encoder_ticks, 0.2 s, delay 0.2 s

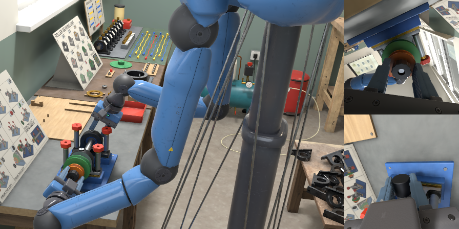R joints -15 -10 115 -2 -81 95, 455 -123 77, 42 8 -91, -89 -16 -42, 31. L joints 27 2 65 83 -106 -148, 409 146 74, 18 -98 0, 82 15 55, 43. Torso joints 717. Base. Camera -112 1217 832, 20 -89 -41, -96 -25 9
1877,1938,3359,2026,1131,3126,31,2361,2068,2789,2995,844,368,43,717,0,0,2048

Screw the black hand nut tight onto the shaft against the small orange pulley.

1875,1939,3358,2026,1131,3125,0,2361,2068,2789,2996,844,981,43,717,0,0,2048
